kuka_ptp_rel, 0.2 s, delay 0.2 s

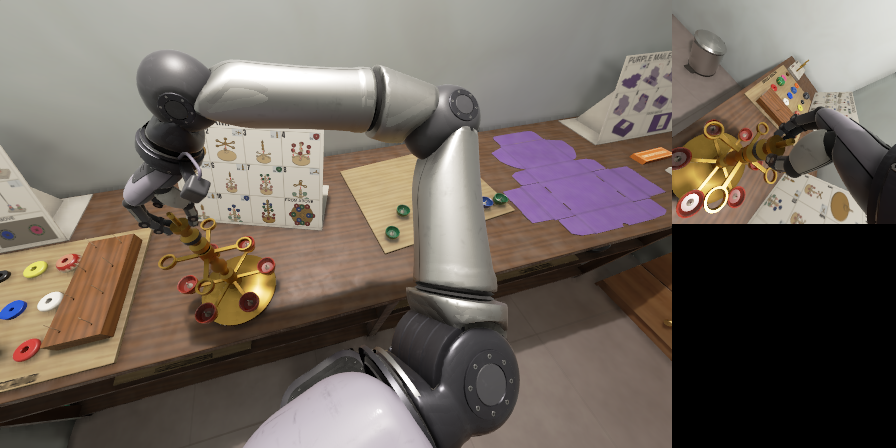R joints 123 34 87 104 -60 -62 0, 414 64 277, 0 -1 -100, 32 95 -1, 22, tips 11 22 104, 20 57 105, 5 56 104, -8 34 53. Torso joints 695. Base. Head -31 54. Camera 114 -40 558, 51 -30 -81, -51 -86 0

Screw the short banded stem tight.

PTP_REL {A1 7.49, A2 -7.65, A3 -4.68, A4 -0.53, A5 -2.34, A6 -7.05, A7 26.73}
GRIP(5.8)
SET_thumb({thumb_x 1.3, thumb_y 2.1, thumb_z -1.3})
SET_index({index_x 0.0, index_y -3.1, index_z -1.1})
SET_middle({middle_x 0.0, middle_y -2.7, middle_z -1.0})
SET_ring({ring_x 0.0, ring_y 0.0, ring_z -1.0})
